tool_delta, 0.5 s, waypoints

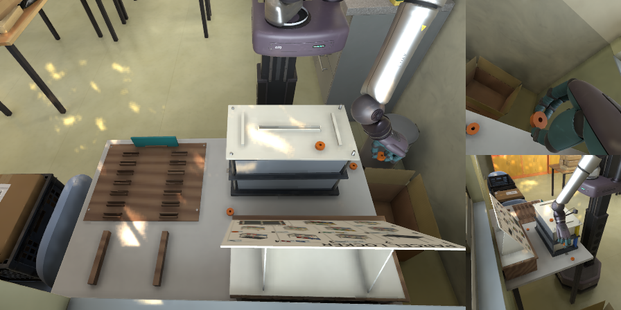R 424 722 484, 0 100 1, 98 1 -18, 19, tips 15 28 124, 24 64 125, 6 62 124, -10 43 56, -22 42 51. Base. Camera 917, -5 82 57, 100 6 0

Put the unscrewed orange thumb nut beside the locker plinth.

R507510547499499577485t502513497i498491497m500495498r500500500l501499501 B500500500
